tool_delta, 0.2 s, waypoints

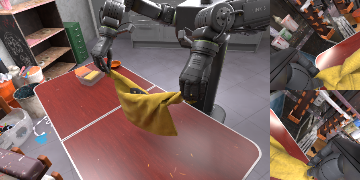R -136 312 551, 0 100 0, -59 0 -81, 0, tips 12 33 105, 19 44 106, 2 40 106, -10 38 103, -23 40 92. L 113 313 368, 0 100 0, 59 0 81, 0, tips 12 -31 105, 18 -42 105, 4 -42 106, -10 -39 103, -23 -40 92. Base. Camera 619, -6 60 80, 99 10 0

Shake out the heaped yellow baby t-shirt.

R497513534500500500500t506538476i496477488m503488492r500500500l500500500 L502487534500500500500t506461476i497523487m501513492r500499500l500499500 B500500500
